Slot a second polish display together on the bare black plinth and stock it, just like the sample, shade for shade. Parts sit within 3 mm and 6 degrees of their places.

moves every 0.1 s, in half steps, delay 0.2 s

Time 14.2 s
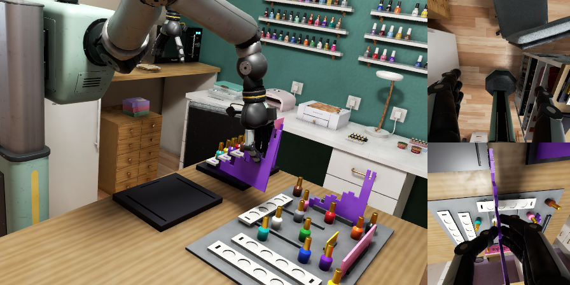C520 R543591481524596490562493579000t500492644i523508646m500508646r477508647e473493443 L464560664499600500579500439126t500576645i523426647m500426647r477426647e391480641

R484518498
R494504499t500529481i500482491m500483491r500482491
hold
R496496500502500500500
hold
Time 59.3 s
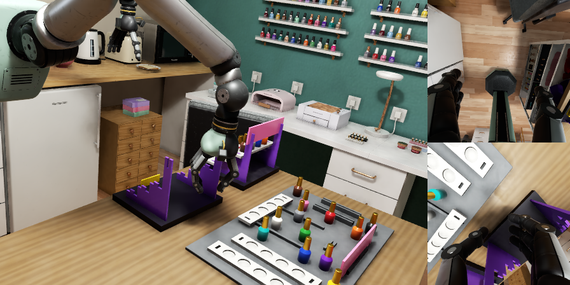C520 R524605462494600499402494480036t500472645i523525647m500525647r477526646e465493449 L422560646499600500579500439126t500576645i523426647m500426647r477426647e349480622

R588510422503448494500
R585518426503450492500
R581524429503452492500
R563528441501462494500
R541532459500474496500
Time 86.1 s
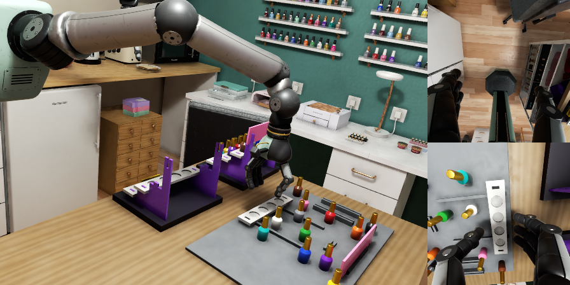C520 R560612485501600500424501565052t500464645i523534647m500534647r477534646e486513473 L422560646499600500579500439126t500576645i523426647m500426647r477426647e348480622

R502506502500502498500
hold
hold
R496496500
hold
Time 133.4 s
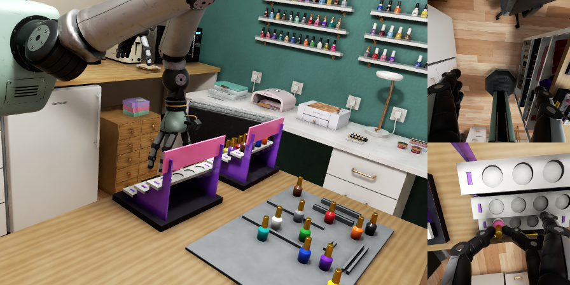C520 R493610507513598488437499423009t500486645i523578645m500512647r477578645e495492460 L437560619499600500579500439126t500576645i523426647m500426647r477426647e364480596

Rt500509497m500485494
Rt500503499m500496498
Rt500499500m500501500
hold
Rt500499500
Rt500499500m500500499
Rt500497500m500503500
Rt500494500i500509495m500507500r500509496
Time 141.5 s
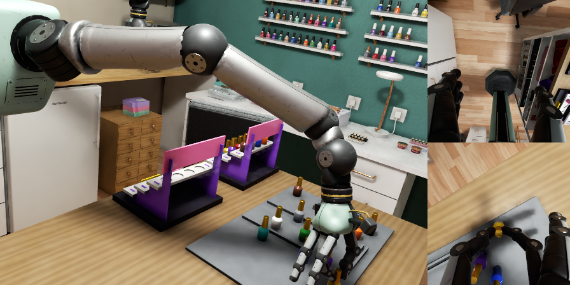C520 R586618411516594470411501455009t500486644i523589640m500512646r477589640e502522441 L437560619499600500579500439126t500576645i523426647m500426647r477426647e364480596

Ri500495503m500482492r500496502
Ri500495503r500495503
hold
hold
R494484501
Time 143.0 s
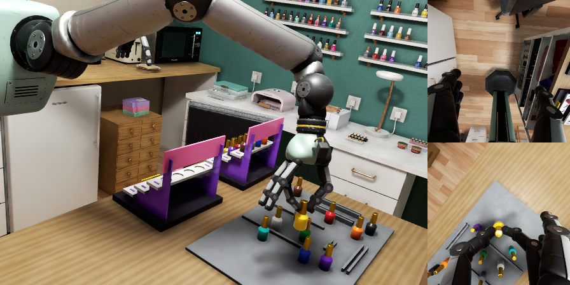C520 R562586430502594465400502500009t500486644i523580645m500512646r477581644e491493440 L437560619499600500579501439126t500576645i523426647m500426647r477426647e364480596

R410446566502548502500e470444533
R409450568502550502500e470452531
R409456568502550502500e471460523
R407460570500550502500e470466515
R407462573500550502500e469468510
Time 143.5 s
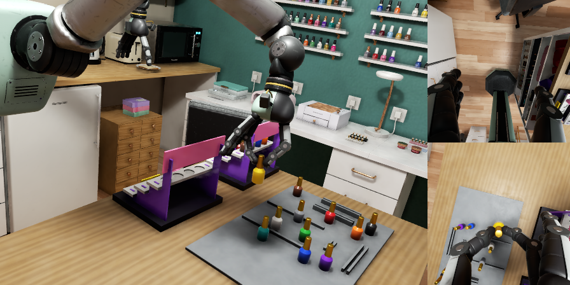C520 R538573447487594468410502543009t500486644i523580645m500512646r477581644e480477446 L437560619499600500579500439126t500576645i523426647m500426647r477426647e364480596

R405468573502552502500e472476501
R405474573502552502500e470478496
R405482571502552502500e476488483
R400490575502554504500e488504464
R403504573502552504500e497518453
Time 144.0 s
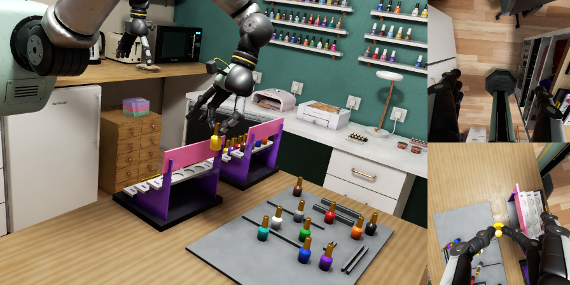C520 R513566467475594478439503580009t500486644i523580645m500512646r477581644e470470443 L437560620499600500579500439126t500576645i523426647m500426647r477426647e364480596

R405518571500550502500e501524454
R409536568500548502500e518544450
R416558563502544502500e538566448
R432580550502536502500
R449598538502528502500
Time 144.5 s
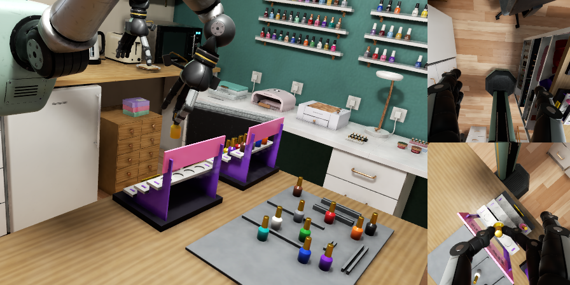C520 R488574485468594491481502598009t500486644i523580645m500512646r477581644e473480429 L437560619499600500579500439126t500576645i523426647m500426647r477426647e364480596

R467608524502518502500
R480608512502508500500e558580501
R490590503
R494566499500502498500
R494538499
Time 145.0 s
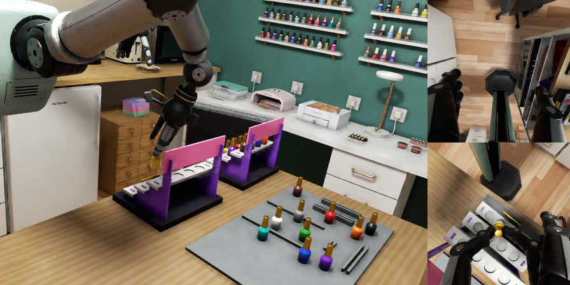C520 R481601491466594497495502600009t500486644i523580645m500512646r477581644e488500427 L437560620499600500579500439126t500576645i523426647m500426647r477426647e364480596

R496512500
hold
hold
hold
hold
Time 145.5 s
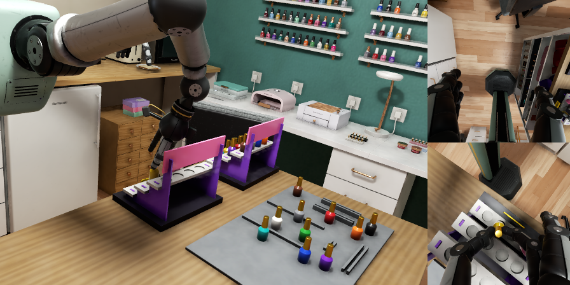C520 R481606491467594497496502600009t500486644i523580645m500512646r477581644e490504427 L437560619499600500579500439126t500576645i523426647m500426647r477426647e364480596

hold
R498500498
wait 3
R498500500502500500500
R496504500504500500500
R496508498506502501500
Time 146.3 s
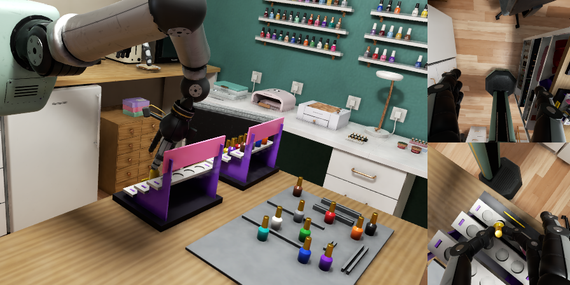C520 R481607491466594497496501600009t500486644i523580645m500512646r477581644e490504427 L437560619499600500579500439126t500576645i523426647m500426647r477426647e364480596

R496510498
R496508500
R496508500
R498506500
hold
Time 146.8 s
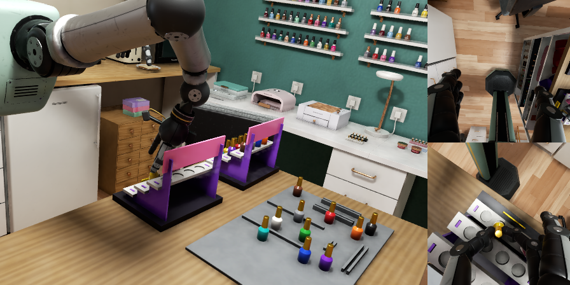C520 R481609491466594500496498600009t500486644i523580645m500512646r477581644e490506426 L437560619499600500579500439126t500576645i523426647m500426647r477426647e364480596

R496500500
hold
R498498500
R498498498
hold
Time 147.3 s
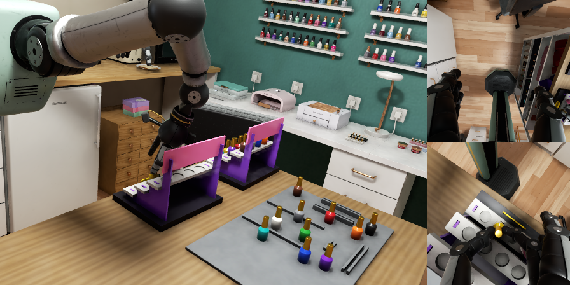C520 R481610491466594500496498600009t500486644i523580645m500512646r477581644e490506426 L437560619499600500579500439126t500576645i523426647m500426647r477426647e364480596

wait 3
Ri500500499
Rt500506498m500491497
Rt500499500i500501500m500500501
Ri500501500m500501500
Rt500499500
Rt500499500m500500499
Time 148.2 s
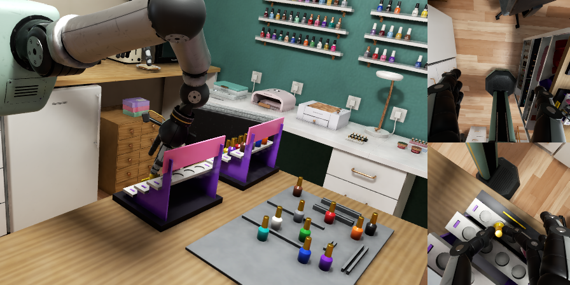C520 R481610491466594500496498600013t500484645i523580645m500514647r477581644e490506426 L437560619499600500579500439126t500576645i523426647m500426647r477426647e364480596

Rt500498500m500501500
Rt500495500i500503499m500505500r500503499
Rt500495500i500512493m500506500r500511493
Ri500516489m500504500r500514490
Rt500498500i500514490r500510493
R496484500i500511491r500509493
R496464500i500508494
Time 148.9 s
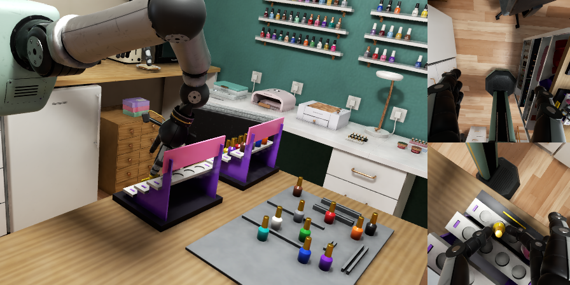C520 R481610491466594500496498600023t500479645i523594636m500519647r477591639e490506426 L437560619499600500579500439126t500576645i523426647m500426647r477426647e364480596

R500436498
R502410496502500500500r500505496
R517398490r500505496
R535398480500498500500
R558410469498496500500r500504497
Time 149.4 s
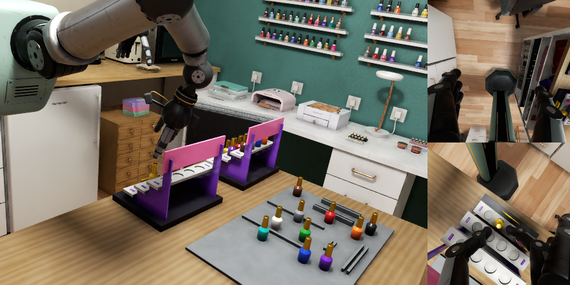C520 R483592490466594501497498600023t500479645i523602630m500519647r477595636e482496422 L437560619499600500579500439126t500576645i523426647m500426647r477426647e364480596

R577430459498496502500i500500499r500504497
R590454454498496502500r500504497e489448545
R597474449498496500500i500501499r500504496e501458557
R599490445498496498500r500504496
R599502443498496498500i500503498
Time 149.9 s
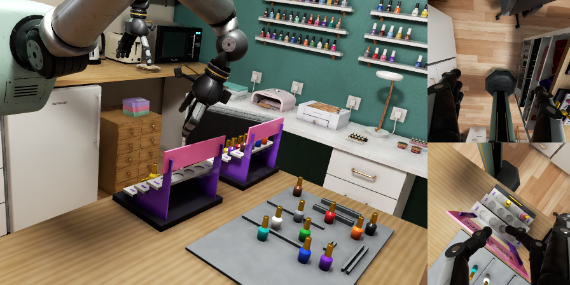C520 R505575479466594499493499600023t500479645i523599632m500519647r477599632e475482430 L437560620499600500579500439126t500576645i523426647m500426647r477426647e364480596

R599516445498494500500i500503497
R599526447498494498500i500502498
R595534449496496498500
R593542449496496498500
R589554450498496498500
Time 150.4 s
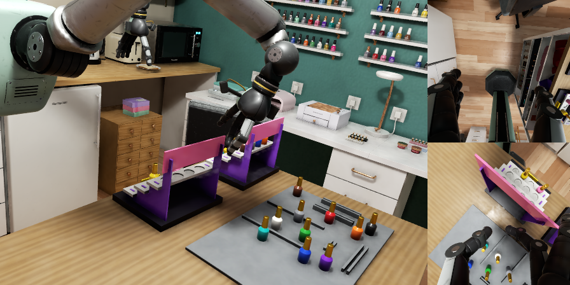C520 R532580465466594497489500599023t500479645i523602629m500519647r477602629e486484447 L437560619499600500579500439126t500576645i523426647m500426647r477426647e364480596

R582564451498496498500
R567574458498496498500
R552584470
R530578481
R509562491
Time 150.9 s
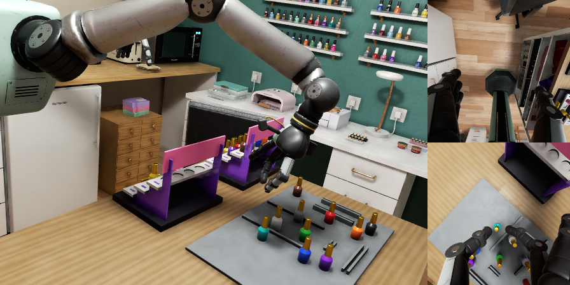C520 R554599454465594494485501599023t500479645i523603629m500519647r477603629e501503461 L437560620499600500579500439126t500576645i523426647m500426647r477426647e364480596

R496536498
R494512499
R496500502
hold
hold
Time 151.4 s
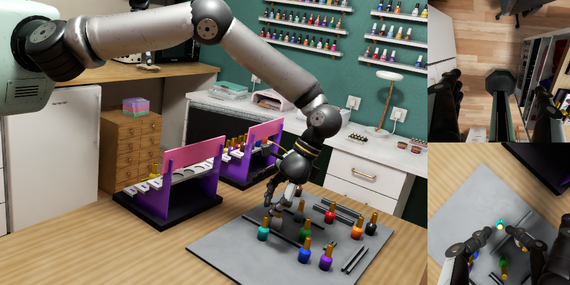C520 R555608453466594494485501599023t500479645i523603629m500519647r477603629e503509459 L437560619499600500579500439126t500576645i523426647m500426647r477426647e364480596

hold
R494508499
R494518501
R494530501
R496538502498498498500
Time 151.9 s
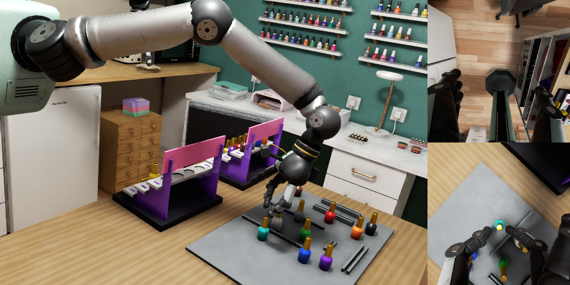C520 R555610454466594494485501599023t500479645i523603629m500519647r477603629e504510459 L437560619499600500579500439126t500576645i523426647m500426647r477426647e364480596

R496534500
R496522500
R496510500
hold
hold
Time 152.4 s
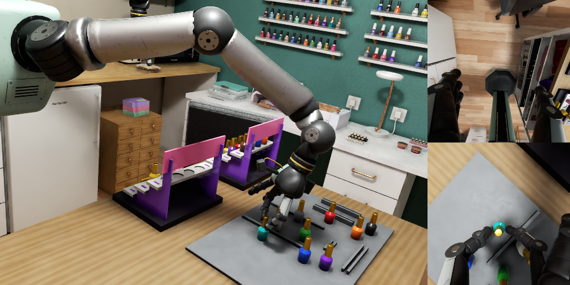C520 R555618454467594493484502599023t500479645i523603629m500519647r477603629e505514458 L437560619499600500579500439126t500576645i523426647m500426647r477426647e364480596

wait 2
Rt500503500m500496500
Rt500505500m500495500
Rm500495500
Rt500505500m500495500
Rt500505500m500495500
Rt500505500m500495500
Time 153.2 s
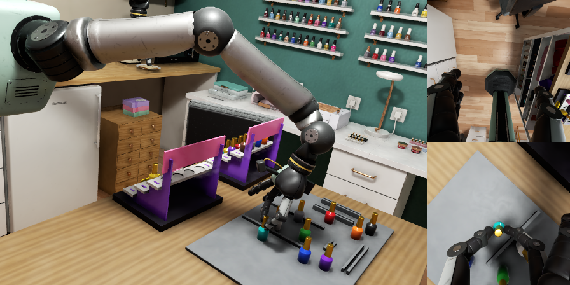C520 R555618454467594493484502599015t500483645i523603629m500515647r477603629e505514458 L437560619499600500579500439126t500576645i523426647m500426647r477426647e364480596

Rt500502499i500499501m500495498r500499501
Rt500507497i500495504m500487494r500496503
Rt500511494i500494505m500481490r500494505
Rt500512495i500494505m500481491r500494505
Rt500513495i500494505m500481491r500494505
Ri500494505r500494505
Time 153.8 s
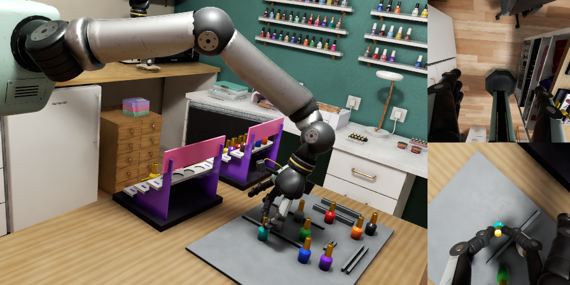C520 R555618454467594493484502599009t500485644i523597634m500512646r477597633e505514458 L437560619499600500579500439126t500576645i523426647m500426647r477426647e364480596

Ri500493505r500493504
Ri500493504r500493504
Ri500496503r500493504
Ri500495503r500493504
hold
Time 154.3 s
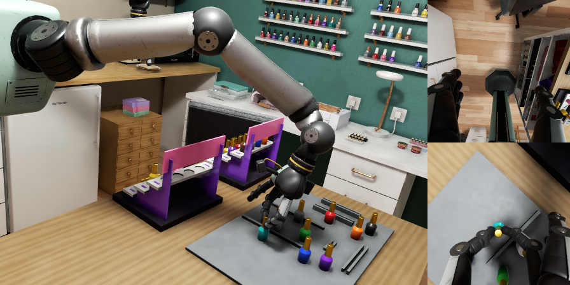C520 R555618454467594493484502599009t500486645i523588640m500512646r477588640e505514458 L437560619499600500579500439126t500576645i523426647m500426647r477426647e364480596

R496496502i500498501r500494503
Ri500499501r500494503
hold
hold
R496474500i500503498
R494448499
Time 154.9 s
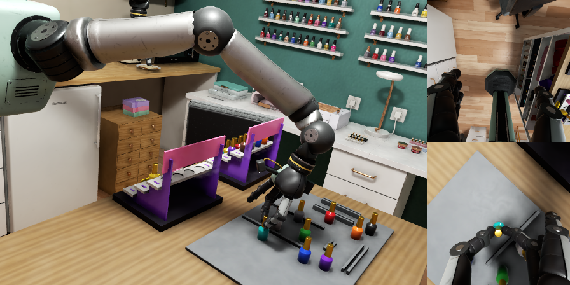C520 R555618454467594493484502599009t500486645i523585642m500512646r477579645e505514458 L437560620499600500579500439126t500576645i523426647m500426647r477426647e364480596

R488418503
R475396507
R458390515
R439392521
R424402527500502502500
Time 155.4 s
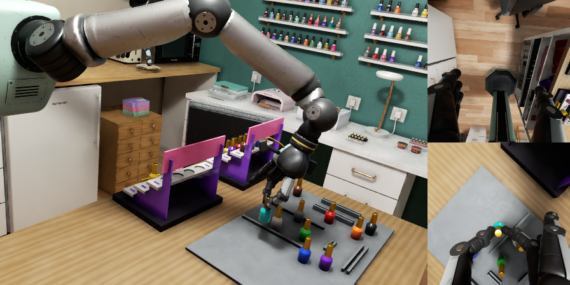C520 R552599455468594493484501599009t500486645i523586642m500512646r477578645e498498457 L437560620499600500579500439126t500576645i523426647m500426647r477426647e364480596

R416410530
R407420533
R401428537500500502500e436440466
R395438540e436450462
R388448541e441466457
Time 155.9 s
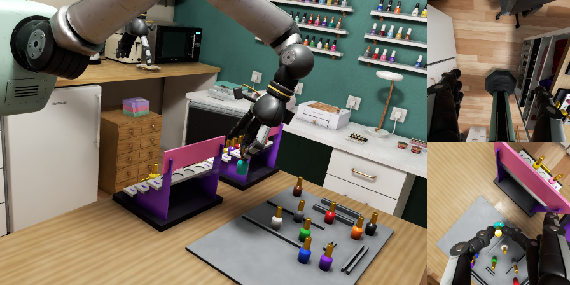C520 R531575463468595494485502599009t500486645i523586642m500512646r477578645e481478445 L437560619499600500579500439126t500576645i523426647m500426647r477426647e364480596

R388464543e449482452
R384476545502500504500
R382494544
R384516543
R395546540
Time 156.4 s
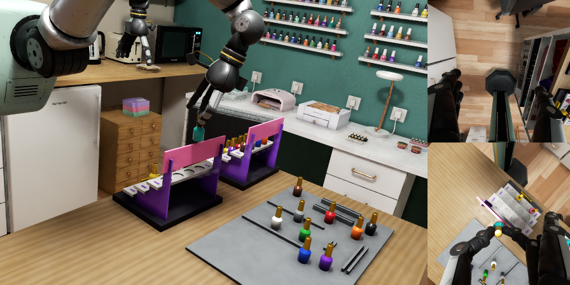C520 R501565473468594494485501599009t500486645i523586642m500512646r477578645e466475429 L437560619499600500579500439126t500576645i523426647m500426647r477426647e364480596

R409570536e532554466
R428592528500500502500
R447606520
R466612512
R479606506
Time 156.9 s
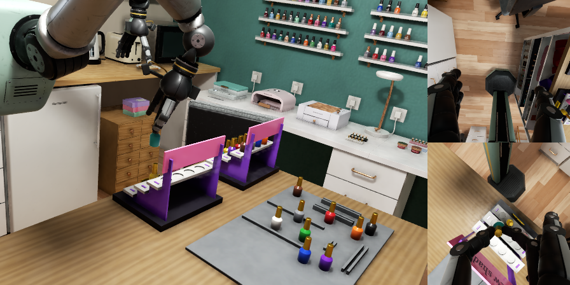C520 R477583482467594493485502599009t500486645i523586642m500512646r477578645e475489421 L437560619499600500579500439126t500576645i523426647m500426647r477426647e364480596

R488586501
R494558499
R496528500
hold
hold
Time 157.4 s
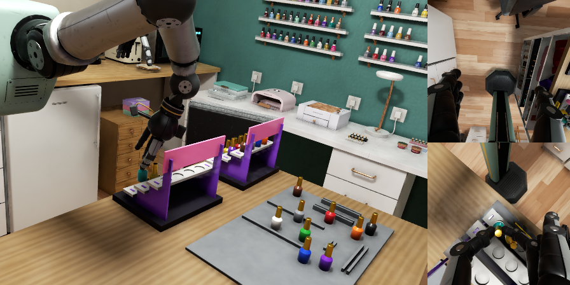C520 R474606483466594494485501599009t500486645i523586642m500512646r477578645e486502423 L437560619499600500579500439126t500576645i523426647m500426647r477426647e364480596

R498498498500500498500
hold
hold
hold
hold
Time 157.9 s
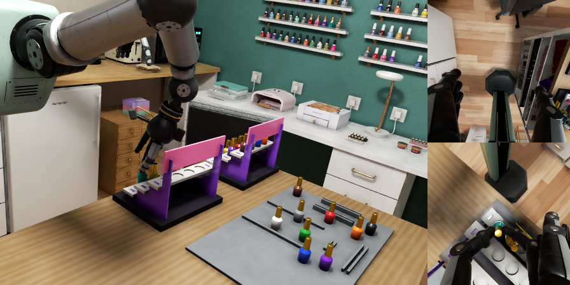C520 R474607483467594494485501599009t500486645i523586642m500512646r477578645e486502423 L437560619499600500579500439126t500576645i523426647m500426647r477426647e364480596

R496500500
R496504498502502500500
R498508498504502500500
R498508498
R498508500
R496508500500500498500
R496506500
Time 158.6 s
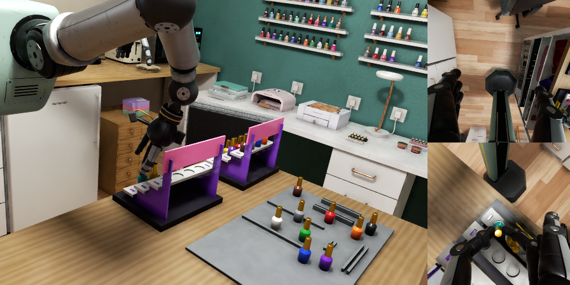C520 R474609483467594496486499599009t500486645i523586642m500512646r477578645e486503422 L437560619499600500579500439126t500576645i523426647m500426647r477426647e364480596

hold
hold
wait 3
R498500498
hold
hold
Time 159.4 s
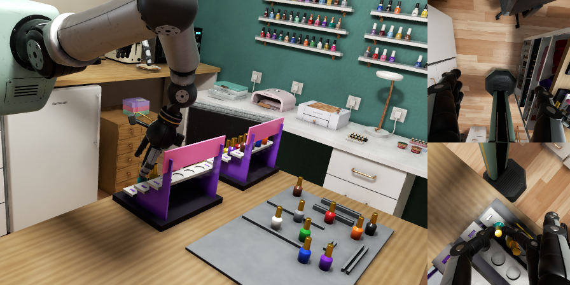C520 R474610483467594496486499599009t500486645i523586642m500512646r477578645e486503422 L437560620499600500579500439126t500576645i523426647m500426647r477426647e364480596

Rt500512495m500482493
Rt500506498i500501499m500491497
Rt500499500i500501500m500499500
Rm500500499
Rt500499500i500501499m500500499
Rt500499500m500500499
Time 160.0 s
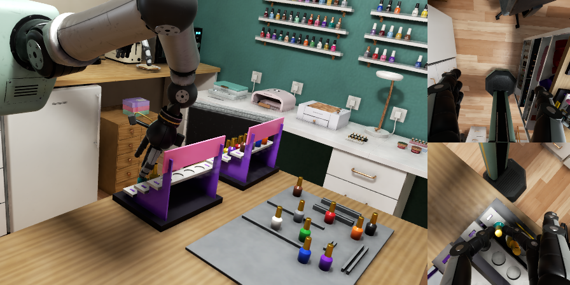C520 R474610483467594496486499599012t500485645i523586642m500514647r477578645e486503422 L437560619499600500579500439126t500576645i523426647m500426647r477426647e364480596

Rt500498500m500501500r500502499
Rt500494500i500502499m500505500r500504498
Ri500509494m500506500r500513493
Rt500497500i500511492m500504500r500514492
Rr500513492
R498484500i500508493r500511492
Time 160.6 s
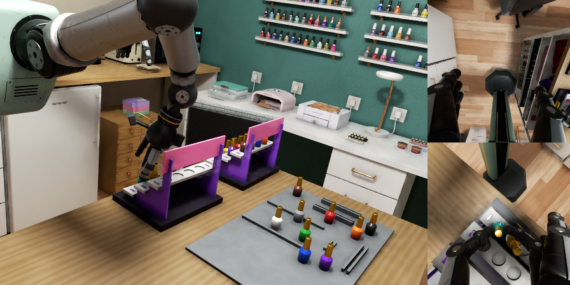C520 R474610483467594496486499599023t500479645i523593637m500519646r477588639e486503422 L437560619499600500579500439126t500576645i523426647m500426647r477426647e364480596

R498460500i500506495r500509493
R502432498i500505496r500507494
R510406497
R529394493500502498500i500501499e444436493
R548394488500504496500
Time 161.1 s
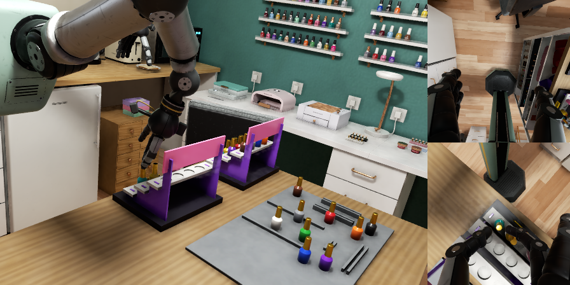C520 R476597483468595496486499599023t500479645i523602629m500519646r477601630e479495420 L437560619499600500579500439126t500576645i523426647m500426647r477426647e364480596

R571410482501504494500r500501500
R591430477501504492500i500502498
R604454472499506492500
R612474471499506490500
R614492471499506488500
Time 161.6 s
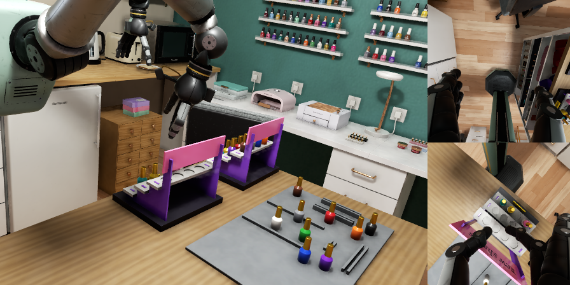C520 R497575478474596498490499600023t500479645i523600631m500519646r477603629e469482423 L437560619499600500579500439126t500576645i523426647m500426647r477426647e364480596

R614504469499506488500e531496542
R614518469499506488500e539504543
R612526469497506488500
R610534469497506488500
R610540471500506486500
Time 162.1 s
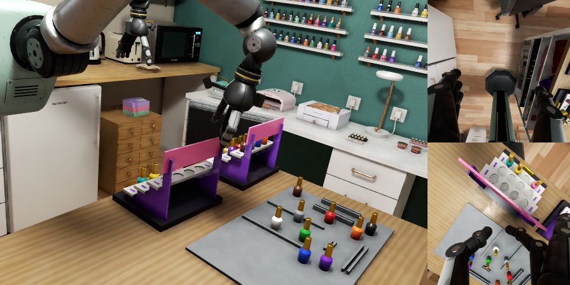C520 R529577470482598499496500600023t500479645i523600631m500519646r477603629e478482434 L437560619499600500579500439126t500576645i523426647m500426647r477426647e364480596

R606544472500506486500
R604548472499506488500
R602552472499506488500
R600558472497506488500
R596562473497506488500
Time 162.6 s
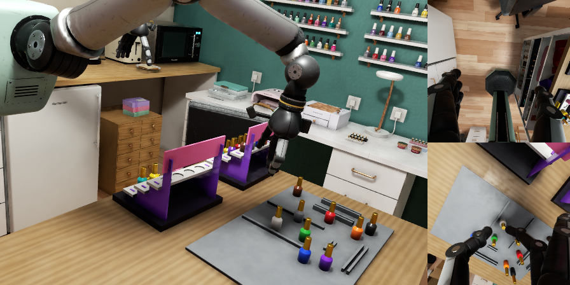C520 R559590463492600500501500600023t500479645i523600631m500519646r477603629e492493445 L437560619499600500579500439126t500576645i523426647m500426647r477426647e364480596

R588566474499506488500
R569562478499504490500
R544554485
R519532492501502494500
R502512496
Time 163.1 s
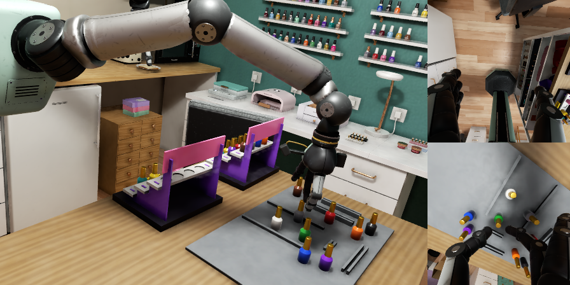C520 R581607458498600499505501600023t500479645i523601631m500519646r477603629e504511456 L437560619499600500579501439126t500576645i523426647m500426647r477426647e364480596

R496500500500500498500
hold
hold
hold
R496506500
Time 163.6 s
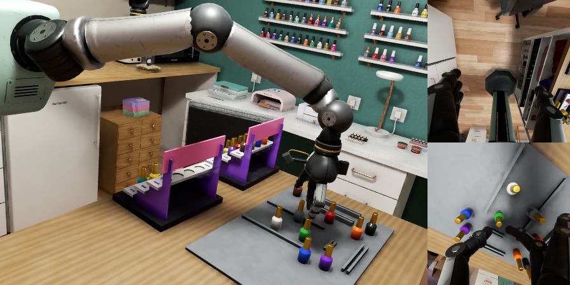C520 R582608458500600499506501600023t500479645i523601631m500519646r477603629e504513456 L437560620499600500579500439126t500576645i523426647m500426647r477426647e364480596

R496516500
R496528500
R498536500
R498532500
R496522500
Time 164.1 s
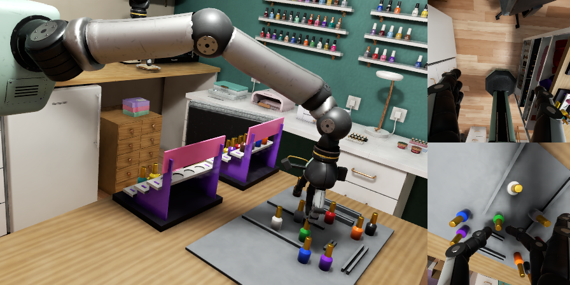C520 R582615458500600499506501600023t500479645i523601631m500519646r477603629e505516456 L437560619499600500579500439126t500576645i523426647m500426647r477426647e364480596

R496508500
R494500499
hold
hold
hold
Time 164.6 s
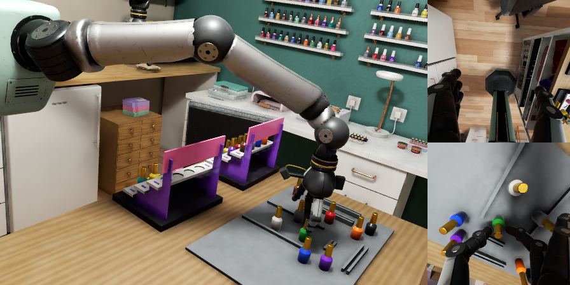C520 R582618458500600499506501600023t500479645i523601631m500519646r477603629e505518456 L437560620499600500579500439126t500576645i523426647m500426647r477426647e364480596

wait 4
Rt500504500i500502498m500497500
Rt500505500m500496500
R496496500t500505500m500496500
Rt500505500m500496500
Rt500505500m500496500
Rt500505500m500496500
Rt500502499m500496499
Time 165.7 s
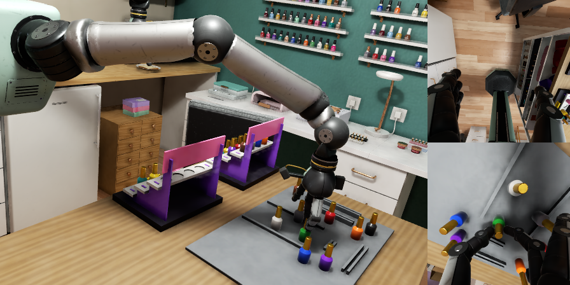C520 R582618458500600499506501600013t500484645i523600632m500515646r477603629e505518456 L437560619499600500579500439126t500576645i523426647m500426647r477426647e364480596

Rt500506497i500500499m500489495r500498502
Rt500511495i500497502m500482492r500494505
Rt500512494i500494504m500481491r500492506
Rt500512495i500495504r500493505
Ri500497502r500494505
